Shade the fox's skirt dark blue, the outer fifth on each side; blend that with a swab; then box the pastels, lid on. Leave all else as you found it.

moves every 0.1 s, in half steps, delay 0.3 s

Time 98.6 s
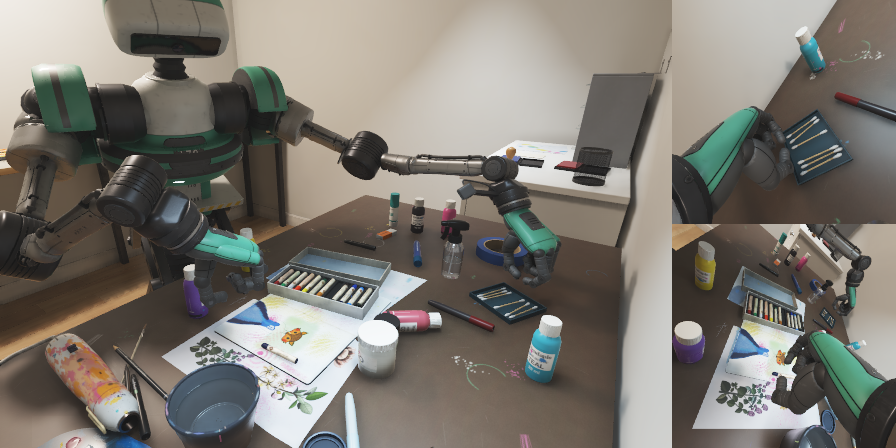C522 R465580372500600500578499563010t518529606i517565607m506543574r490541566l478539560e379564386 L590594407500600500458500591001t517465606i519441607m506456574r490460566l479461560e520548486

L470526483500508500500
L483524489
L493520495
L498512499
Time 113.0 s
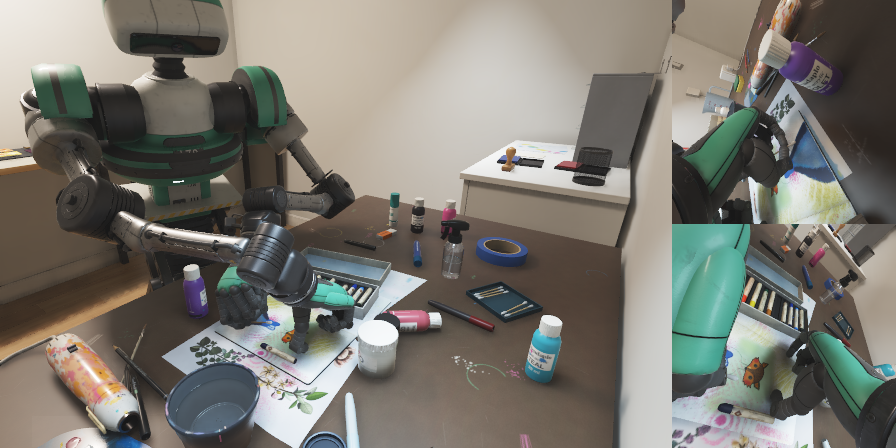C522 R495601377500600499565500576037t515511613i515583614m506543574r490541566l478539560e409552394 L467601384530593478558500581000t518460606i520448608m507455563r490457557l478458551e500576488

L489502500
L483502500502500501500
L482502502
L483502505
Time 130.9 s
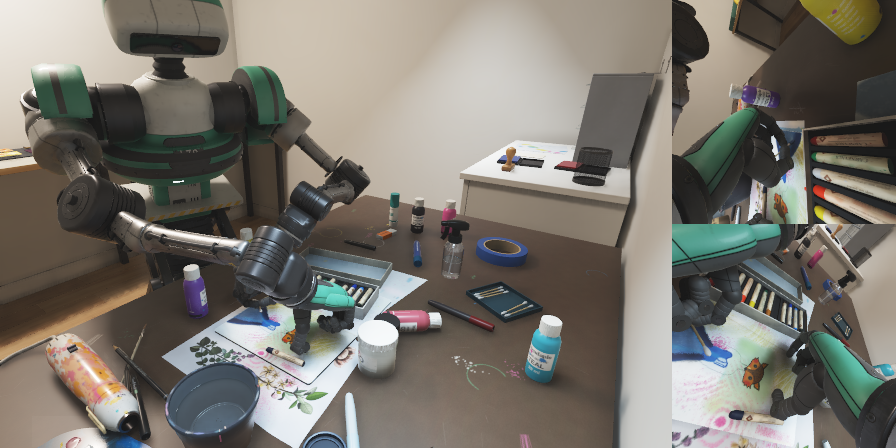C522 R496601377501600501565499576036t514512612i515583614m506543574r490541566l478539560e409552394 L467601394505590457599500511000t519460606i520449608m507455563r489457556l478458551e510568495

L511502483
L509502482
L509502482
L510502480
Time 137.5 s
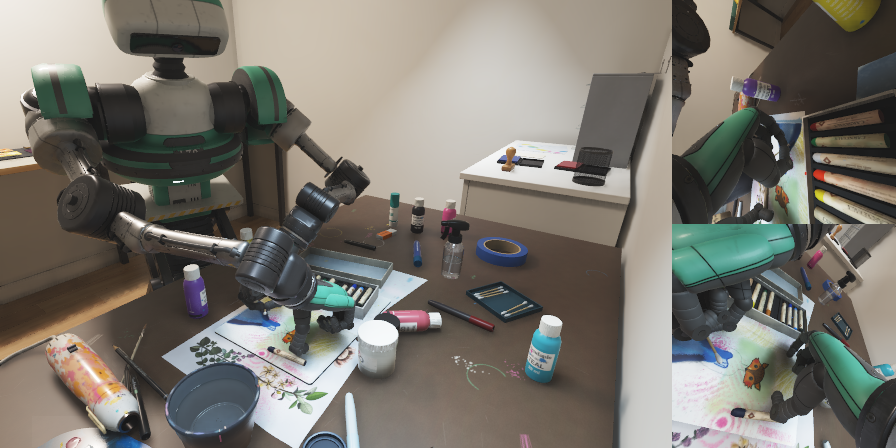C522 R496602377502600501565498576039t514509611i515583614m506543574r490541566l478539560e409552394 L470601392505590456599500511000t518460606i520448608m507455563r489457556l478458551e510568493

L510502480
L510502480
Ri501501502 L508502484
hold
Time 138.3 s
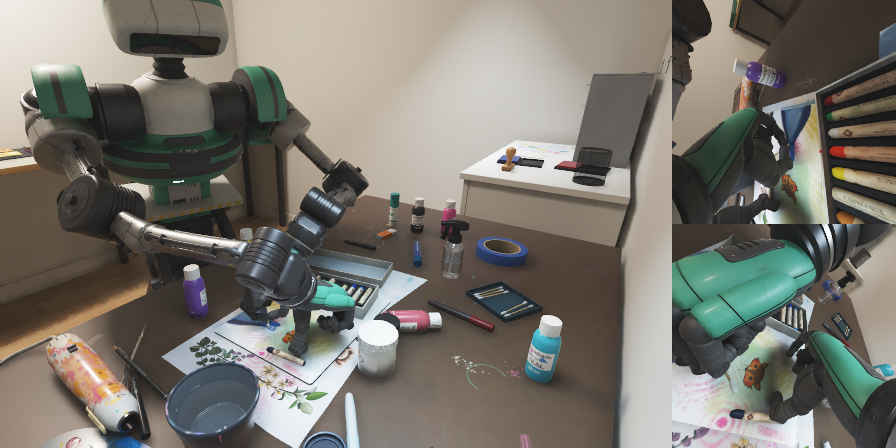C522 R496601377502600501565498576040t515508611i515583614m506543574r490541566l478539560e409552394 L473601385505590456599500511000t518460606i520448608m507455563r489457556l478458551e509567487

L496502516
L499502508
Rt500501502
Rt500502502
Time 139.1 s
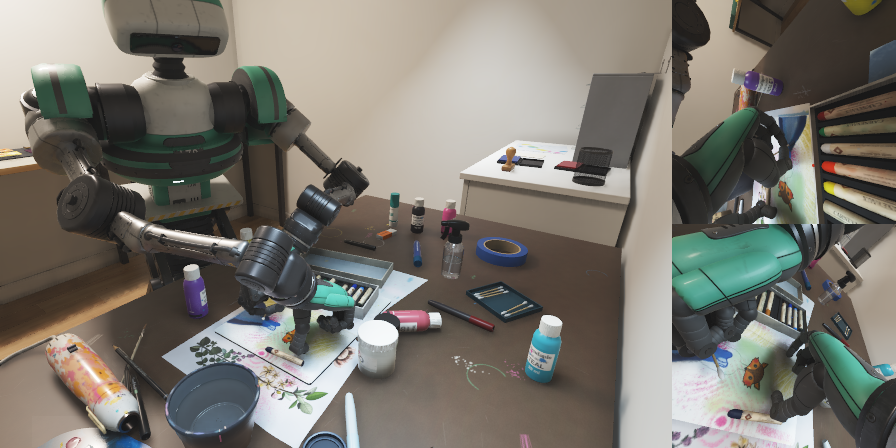C522 R496601377502600501565498576039t514510612i515584615m506543574r490541566l478539560e409552394 L471601389505590456599500511000t517460606i519448608m507455563r489457556l478458551e509568490

R497516501 L501496498500498500500
L501492498500494500500
Ri500499500 L500488496502484501500
L496490492504474501500
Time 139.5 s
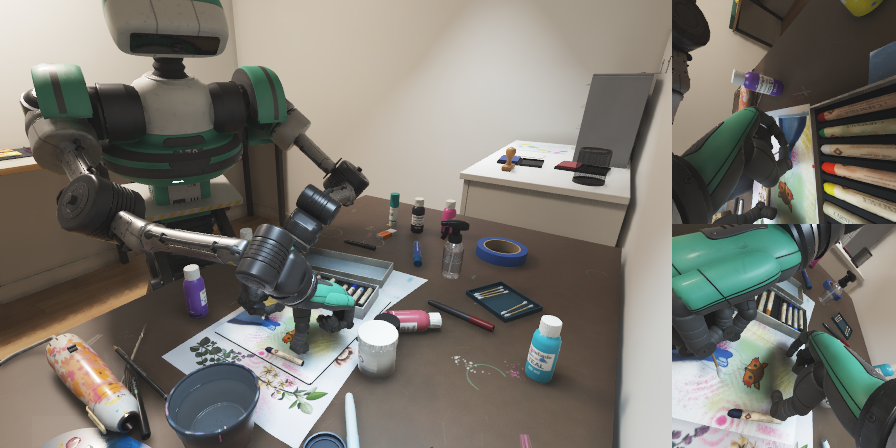C522 R496601377501600500565499576038t514510613i515584615m506543574r490541566l478539560e409551394 L471601389505590456599500511000t517460606i519448608m507455563r489457556l478458551e509568490

L495494490501468503500
Rt502501501 L495498492501466503500
L496500492502464501500
L495500492504464501500
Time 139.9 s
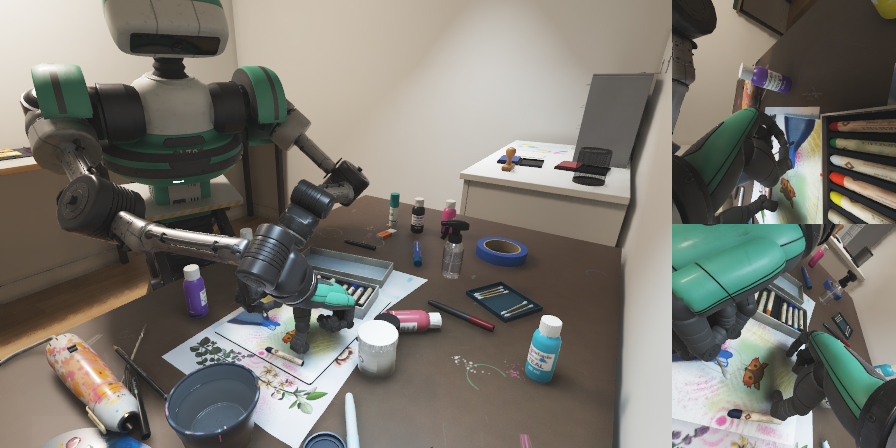C522 R496601377501600500565500576038t514511613i515584615m506543574r490541566l478539560e409552394 L470599388511590459597500525000t517460606i519448608m507455563r489457556l478458551e509568491

L495502492504464501500
Rt502502501i500498500 L495502492502464501500
L495502492502466501500
L494504493501466503500
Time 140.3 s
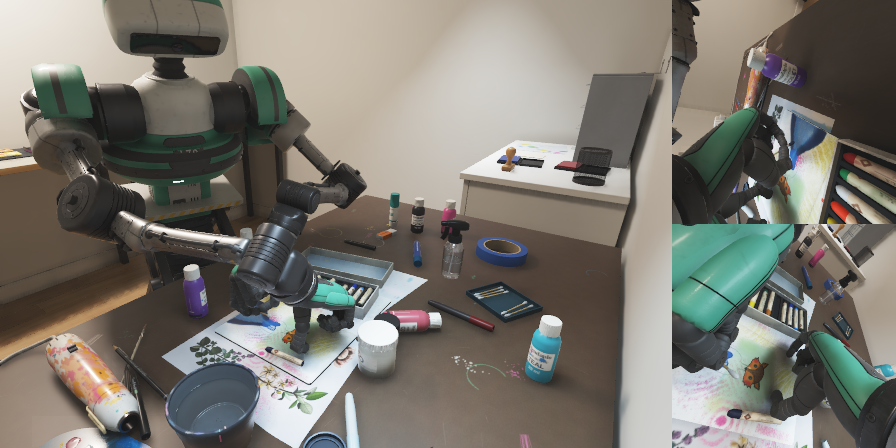C522 R496601377501600499565500576038t514510613i515583615m506543574r490541566l478539560e409552394 L469599387520591465587501550000t517460606i519448608m507455563r489457556l478458551e508570491

L496506494503464503500
Rt503502501 L496504494504466501500
L496502494502476501500
L497504497500484500500
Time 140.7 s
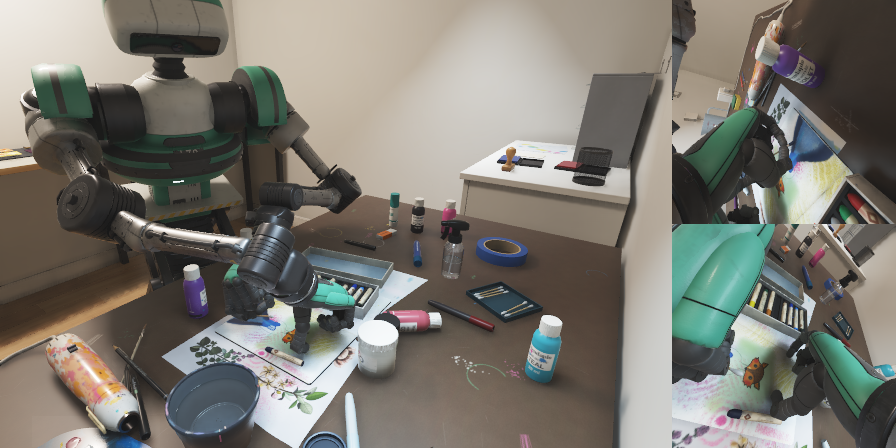C522 R496601377501600499565500576038t514511613i515583615m506543574r490541566l478539560e409551394 L468600386527592472571501571000t517460606i519448608m507455563r489457556l478458551e504573491

Ri501499500 L501502498500492500500
hold
hold
hold
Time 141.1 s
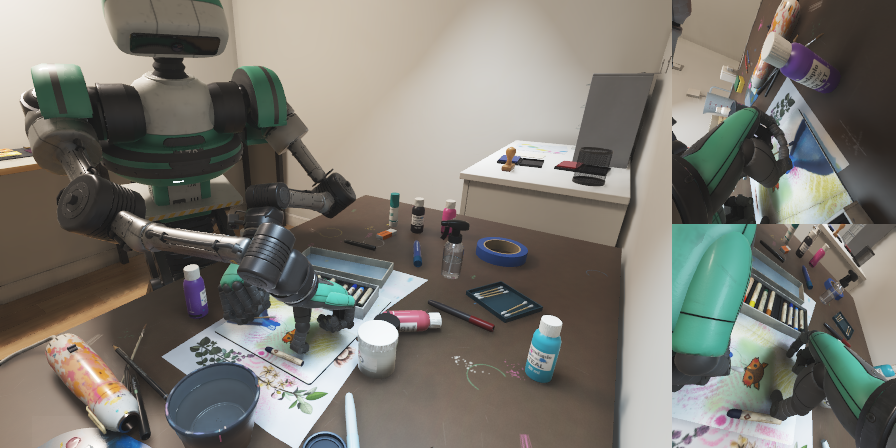C522 R496601377501600499565500576038t515510613i515583614m506543574r490541566l478539560e409551394 L467600385530593478558500581000t517460606i519448608m507455563r489457556l478458551e501576489

Ri500499500 L501504498
L501506498
L500508500
L500510500
L503510499
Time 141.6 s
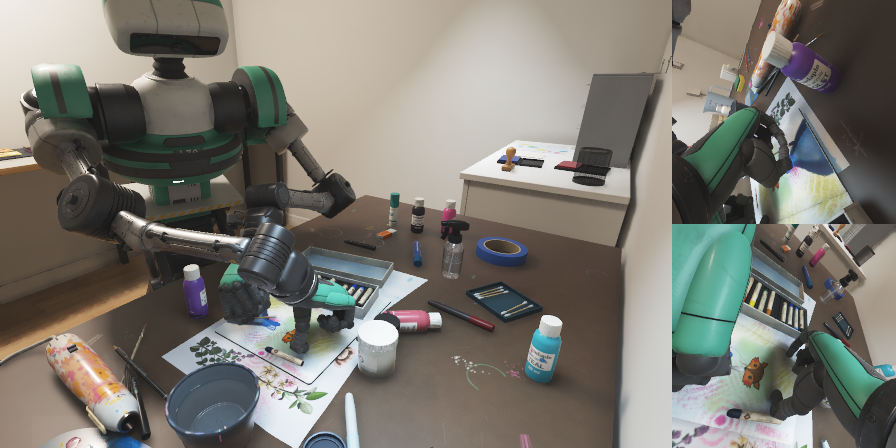C522 R496601377500600499565500576037t515511613i515583614m506543574r490541566l478539560e409551394 L468600385530593478558500581000t517460606i519448608m507455563r489457556l478458551e501576489

Rt503502501 L503510499
L500500500
Ri500499500
hold
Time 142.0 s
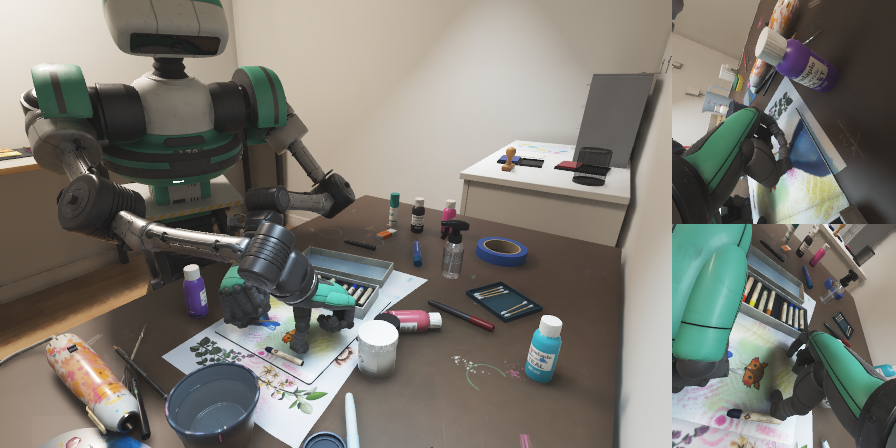C522 R496601377500600499565501576037t515511613i515583614m506543574r490541566l478539560e409551394 L468602385530593478558500581000t517460606i519448608m507455563r489457556l478458551e500576489

hold
hold
hold
Ri499500501
L498502499
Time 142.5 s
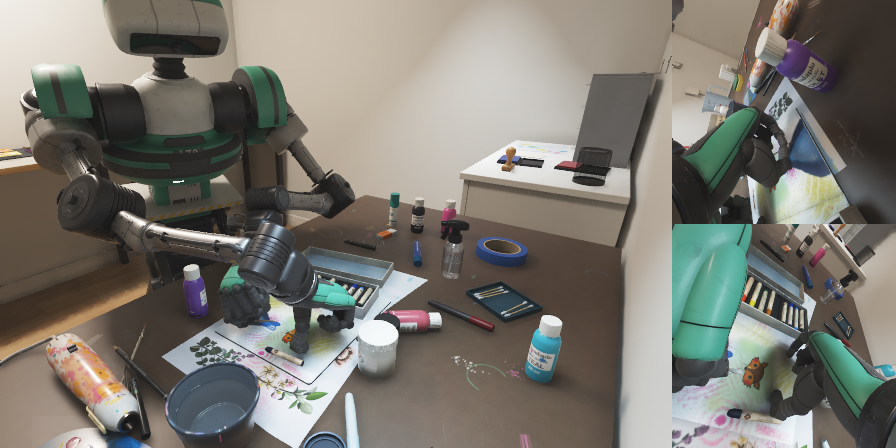C522 R496601377500600499565501576037t515511613i515582614m506543574r490541566l478539560e409551394 L467601385530593478558500581000t517460606i519448608m507455563r489457556l478458551e500576489

L502502501
L511502500
L518502498
L520502497
Rt503503501 L519502494
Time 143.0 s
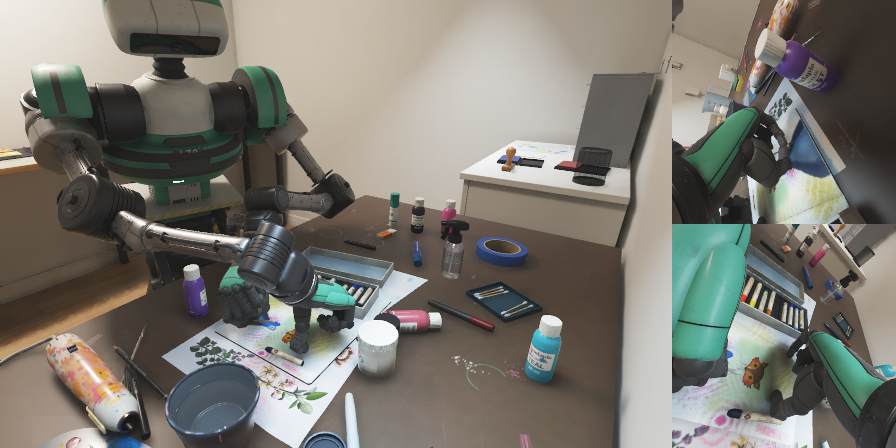C522 R496601377501600499565500576037t515511613i515582614m506543574r490541566l478539560e409551394 L467602385530593478558500581000t517460606i519448608m507455563r489457556l478458551e500576489

Ri500501500 L519502494
L515502493
hold
L499502497
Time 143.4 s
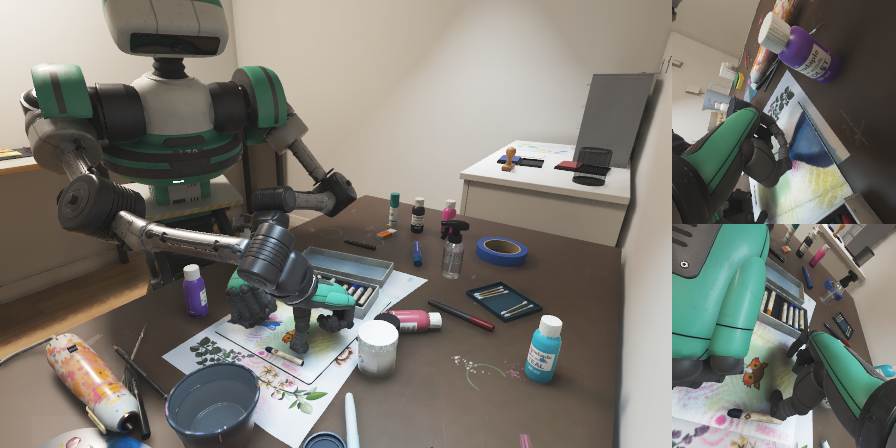C522 R496601377501600499565500576037t515511613i515582614m506543574r490541566l478539560e409551394 L471602385530593478558500581000t517460606i519448608m507455563r489457556l478458551e501575490

L491502501
L484502503
Ri500501501 L482502504
L482502504
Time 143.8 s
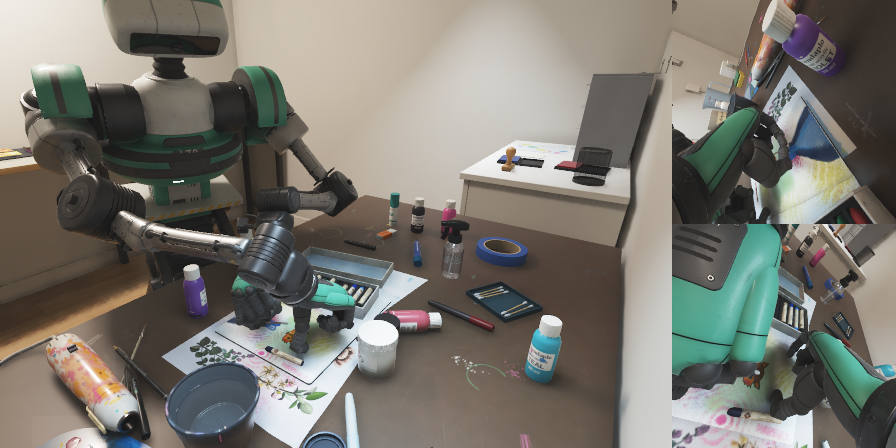C522 R496601377501600499565500576037t515511613i515583614m506543574r490541566l478539560e409551394 L473602384531593478558500581000t517460606i519448608m507455563r489457556l478458551e502575490

L482502502
L482502502
L483502505
L483502505
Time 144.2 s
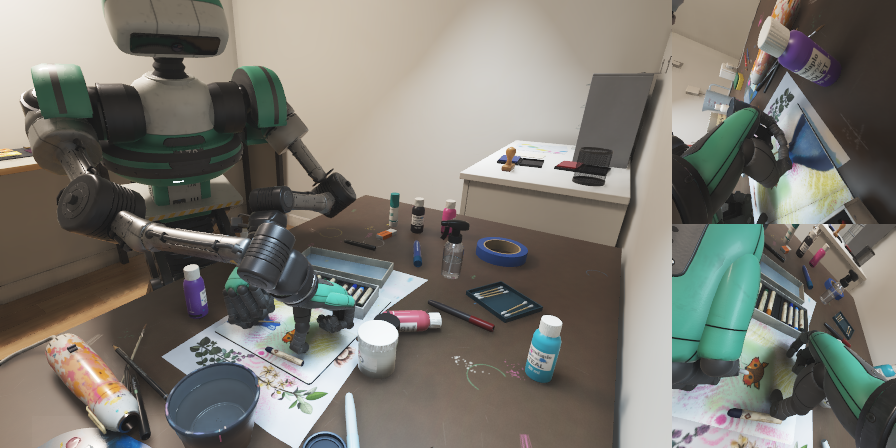C522 R496601377501600499565500576037t515511613i515583614m506543574r490541566l478539560e409551394 L469602385530593478558500581000t517460606i519448608m507455563r489457556l478458551e501576489

L483502505
L483500505
Rt503502500 L483502505
L485502505
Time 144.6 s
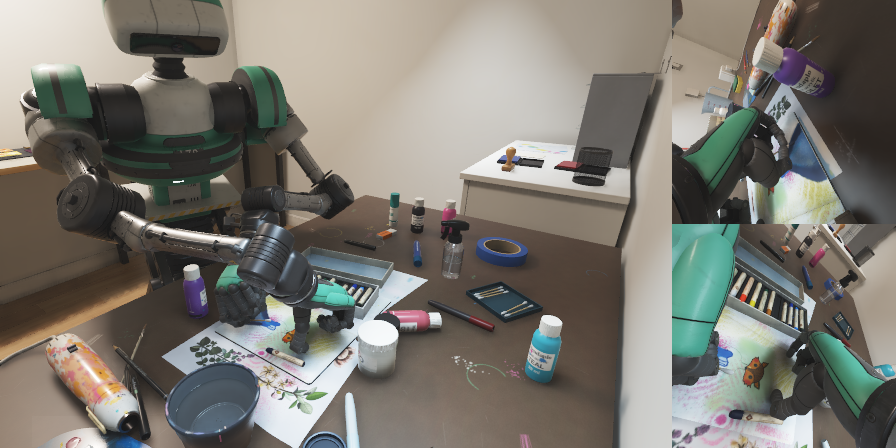C522 R496601377501600499565500576037t515511613i515583614m506543574r490541566l478539560e409551394 L465602386530593478558500581000t517460606i519448608m507455563r489457556l478458551e499577489

L486502508
L489502507
hold
Rt501501501i500502501 L503500499
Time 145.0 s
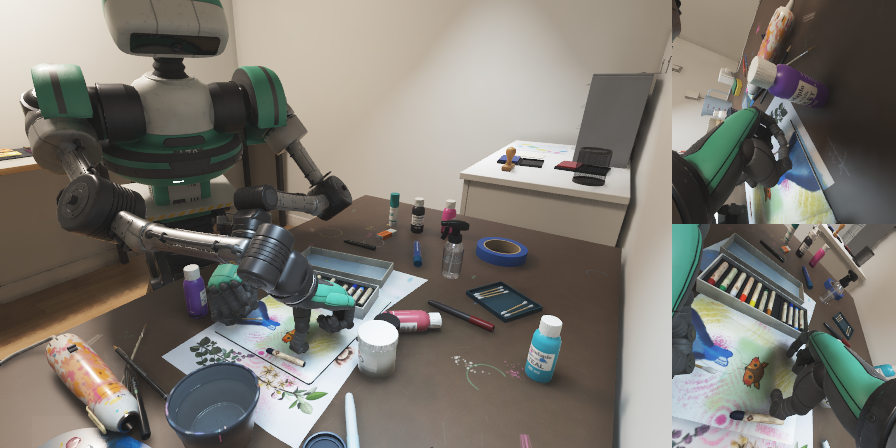C522 R496601377501600499565500576036t516512613i515583614m506543574r490541566l478539560e409551394 L461602387530593478558500581000t517460606i519448608m507455563r489457556l478458551e498577489

L510500495
L517500494
Rt500501501 L518502492
L518502492
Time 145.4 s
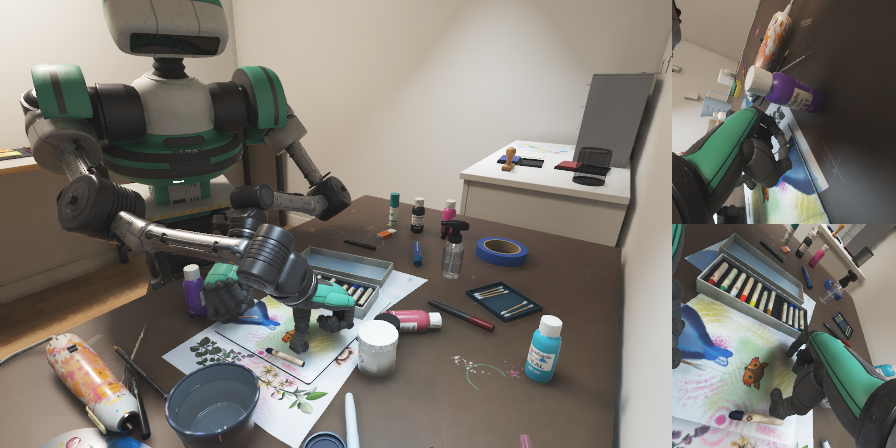C522 R496601377501600500565500576036t516512613i515582614m506543574r490541566l478539560e409552394 L460601388530593478558500581000t517460606i519448608m507455563r489457556l478458551e498578489

L520502492
Rt499501501 L519502494
Ri500502501 L519502494
L517502495
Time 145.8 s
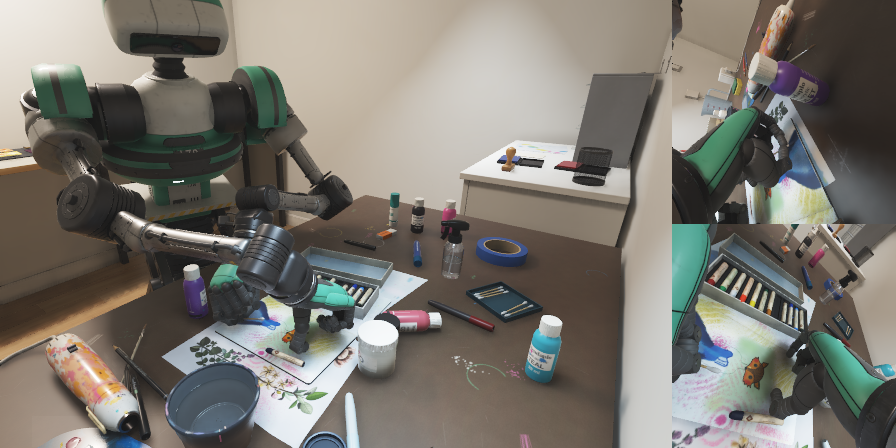C522 R496601377501600500565500576036t516512613i515583614m506543574r490541566l478539560e409552394 L463602387530593478558500581000t517460606i519448608m507455563r489457556l478458551e499577489

hold
Rt498500501
Rt498500500
hold
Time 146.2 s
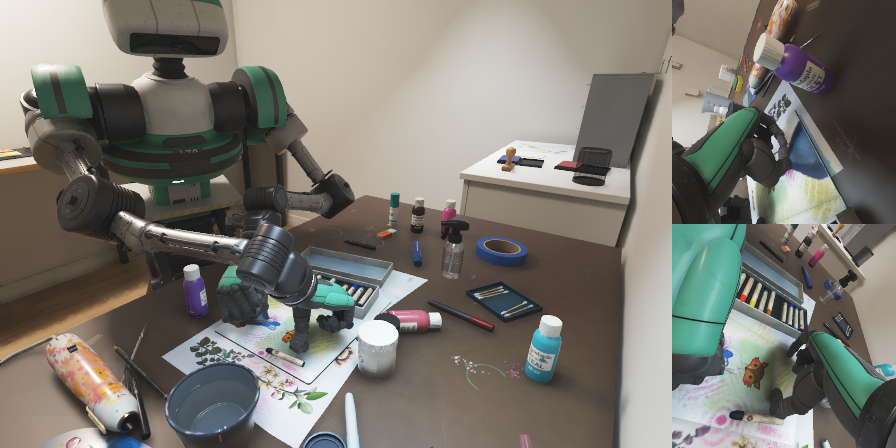C522 R496601377501600500565500576036t516512613i515583614m506543574r490541566l478539560e409552394 L467602386530593478558500581000t517460606i519448608m507455563r489457556l478458551e500576489

R498514499t500505494i501496493 L503500499
R498510499t501510494i502490494 L504496501
R498500499t502511495i502488495 L508488507
R500484500t502510498i501489498e495490490 L514478520
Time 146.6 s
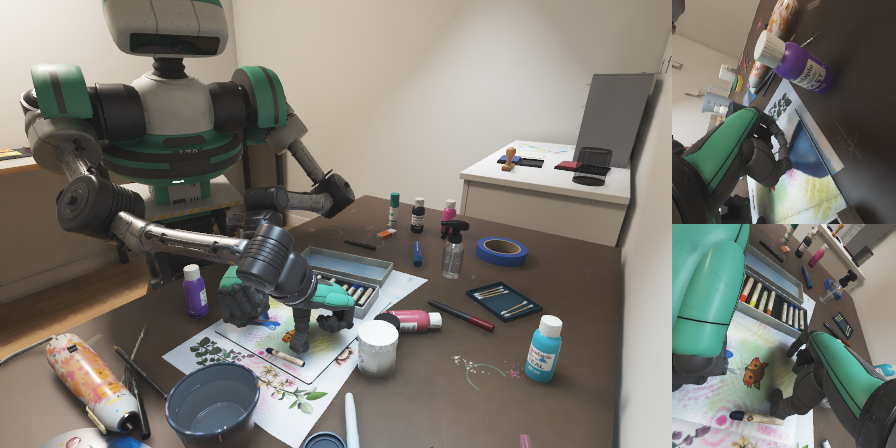C522 R496601377501600500565500576036t515512613i515582614m506543574r490541566l478539560e409552394 L467602386530593478558500581000t517460606i519448608m507455563r489457556l478458551e500576489

R499474502t502508499i501494499e494486487 L525472535502500501500
R500468500t501506500i501495500 L538470546
R500464500t500498500i501497499 L553464554505504504500
R500460500t500504498i502489496m500500498r500500497l501501498 L564460558507506509500
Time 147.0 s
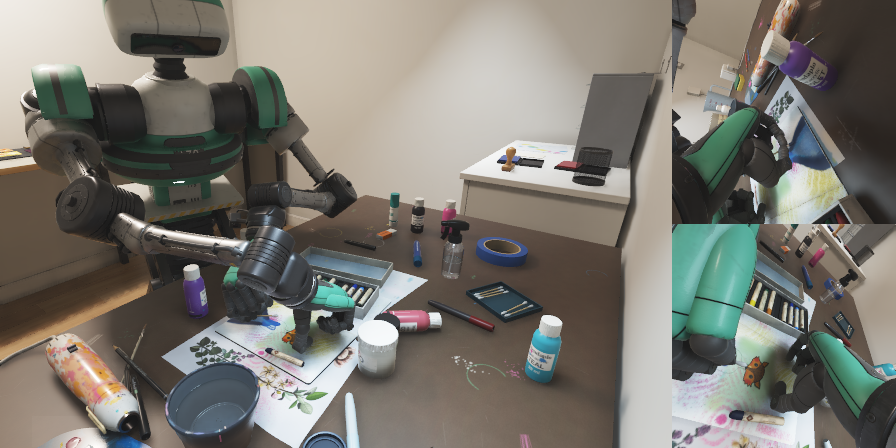C522 R495601377500600500565500576019t516523607i517571608m506543574r490541566l478539560e409551393 L469599388530593478558500581000t517460606i519448608m507455563r489457556l478458551e502575491

R497460497t500498500i500498500m500501500r500499500l501500500 L573458555510508512500
R493464491t500502500i499501501 L584458550514510514500
R485474482m500500501r500500501l500500501 L592460540515514516500
R478484473 L597466527513516516500
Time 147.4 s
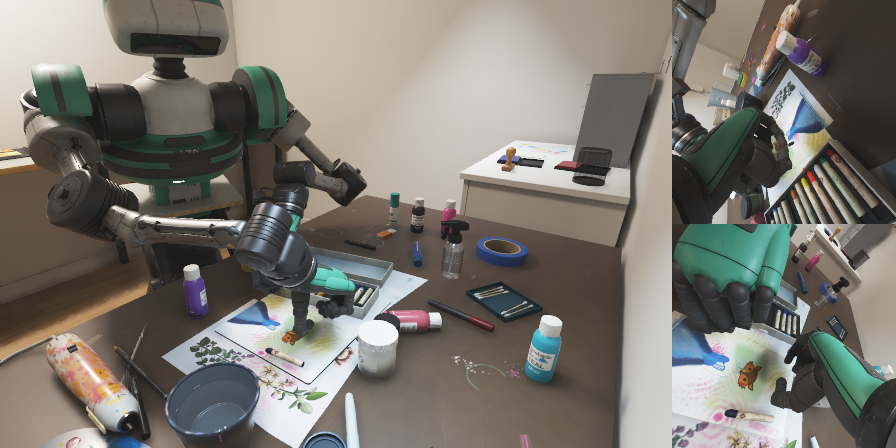C522 R495593377500600500565500576012t517527606i518564606m506543574r490541566l478539560e408549391 L480592399527594480560500580000t517460606i519448608m507455563r489457556l478458551e510570502

R474494467502500501500 L603474515512516513500
R472498466 L609482504513516511500
R470500465 L614486497513518511500
R473500469 L615486496511518510500
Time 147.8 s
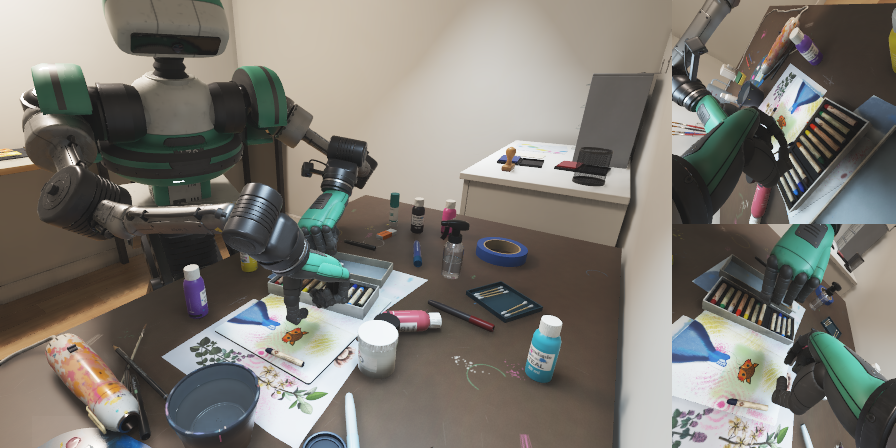C522 R493587373500600500565500576010t517529606i518565607m507544574r490540566l479539560e406547389 L498584408515598487567499574000t517460606i519448608m507455563r489457556l478458551e517560509

R480500473 L608488495510516508500
R485498482 L599490496510508508500
R491500490499500502500 L589494497509498505500
L575500498506484502500
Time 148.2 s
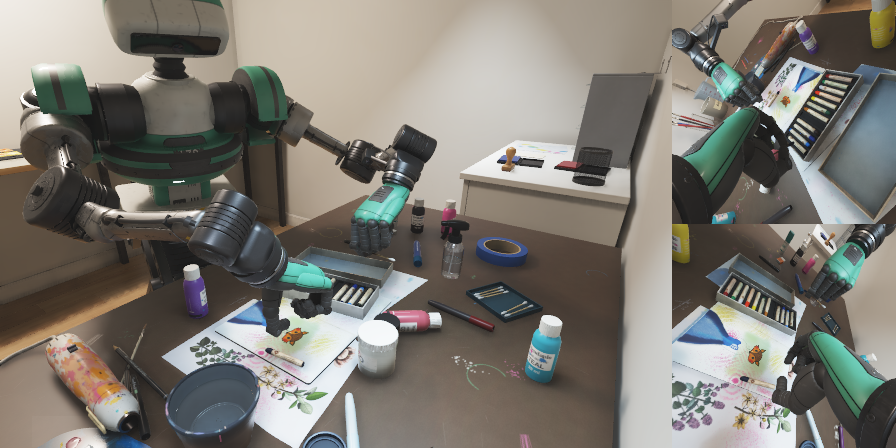C522 R487587366500600501565499576010t517529606i518565607m507543574r490540566l479539560e403547386 L522580408505600495576500565000t517460606i519448608m507455563r489457556l478458551e520555500

L562504500502474501500
L555506501501466498500
L551504500501462498500
L549506499501462498500
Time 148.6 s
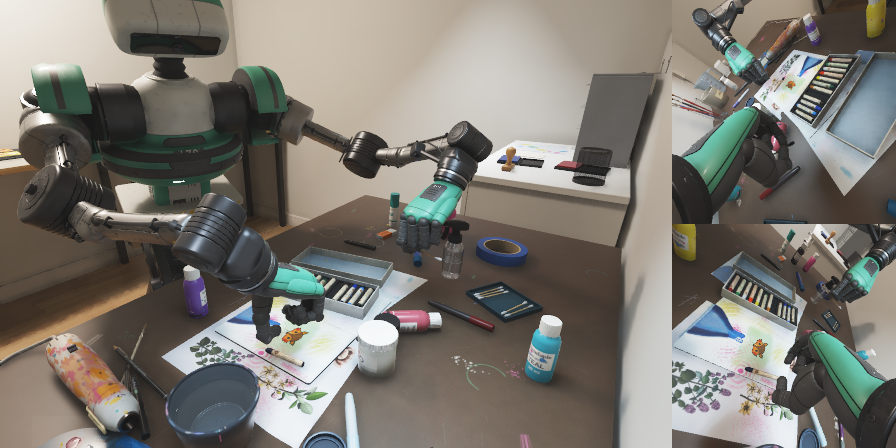C522 R485587363500600501565500576010t517529606i518565607m507543574r490540566l479539560e402546386 L541579407500600500576500565000t517460606i519448608m507455563r489457556l478458551e521548490

L548506498501462498500
L549506501501462498500
L549506501498462499500
L549506501498462499500
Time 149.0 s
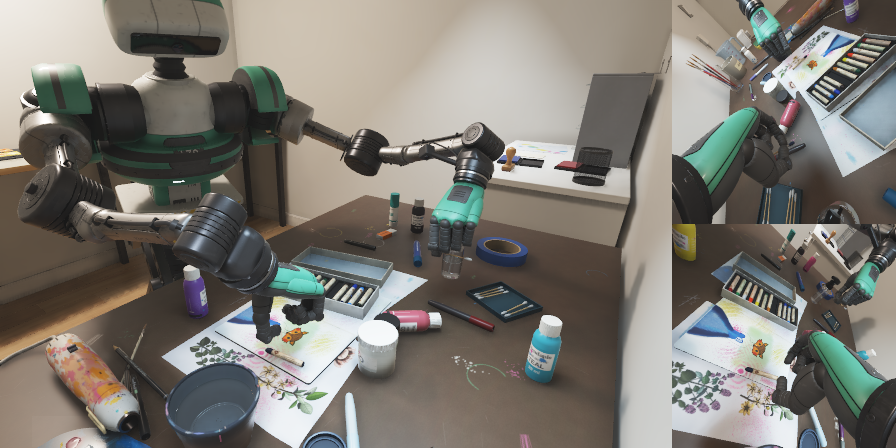C522 R485587363499600500565500576010t517529606i518565607m507543574r490540566l479539560e402546386 L553580407500600501556500583000t517460606i519448608m507455563r489457556l478458551e522547491

L549506501501462498500
L547504500501462498500
L548504498499462497500
L549506499498462499500
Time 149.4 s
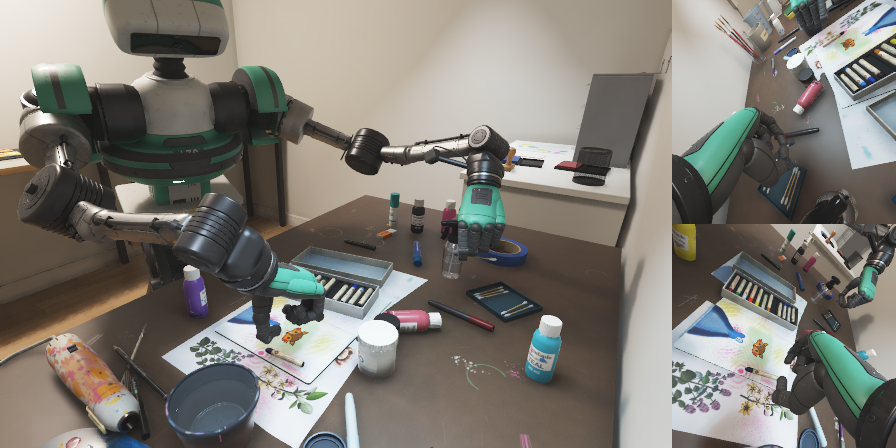C522 R485587363499600500565500576010t517529606i518565607m507543574r490540566l479539560e402546386 L563581407499600501531500595000t517460606i519448608m507455563r489457556l478458551e522547492

L549506501500462500500
L547504500501462498500
L547504500501462498500
L547506500501462498500
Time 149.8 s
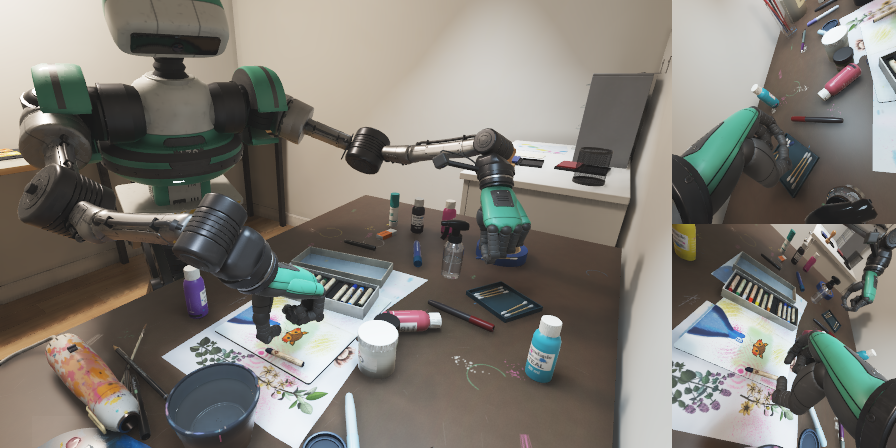C522 R485587363499600500565500576010t517529606i518565607m507543574r490540566l479539560e402546386 L574583407500600500503500600000t517460606i519448608m507455563r489457556l478458551e523547492

L545510500498464499500
L537518499498470499500
L526524499501480498500
L517528500501488498500t502489493
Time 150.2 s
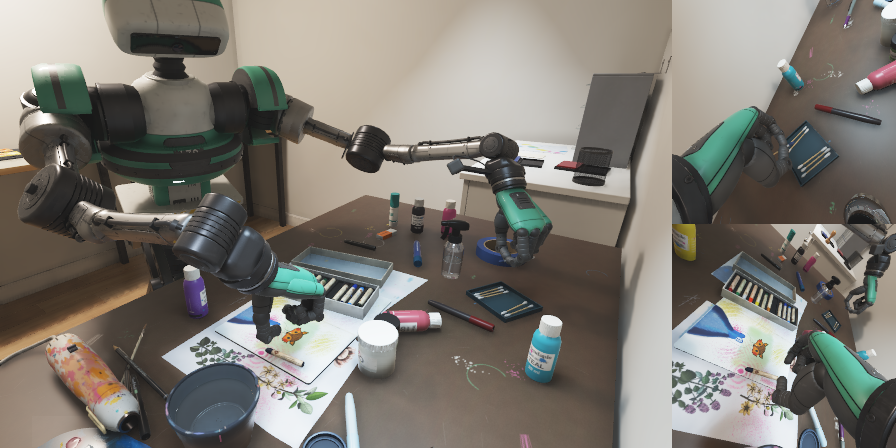C522 R485587363499600500565500576010t517529606i518565607m507543574r490540566l479539560e402546386 L584584407500600501474499597000t517460606i519448608m507455563r489457556l478458551e523545490

L509528499501494498500
L502522501
L499512502
L500504500
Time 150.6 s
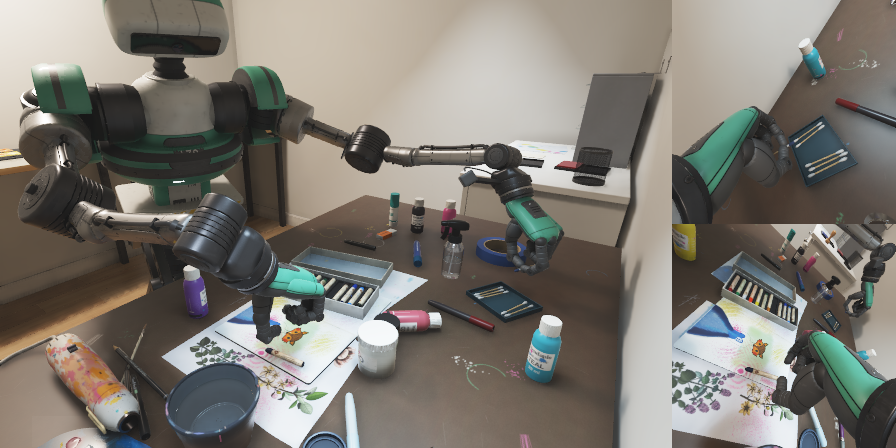C522 R485587363499600500565500576010t517529606i518565607m507543574r490540566l479539560e402546386 L591589407500600501459499591000t517460606i519448608m507455563r489457556l478458551e522545487

hold
hold
hold
hold
